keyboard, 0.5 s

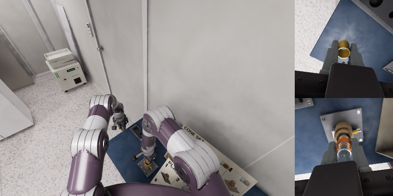R 5 852 319, 1 100 0, 66 -1 -75, 30. L -184 830 536, 0 100 1, 90 1 -43, 23. Base. Camera 957, 0 70 72, 100 0 0

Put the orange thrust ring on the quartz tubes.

R> f12 s1 x10 L> x23
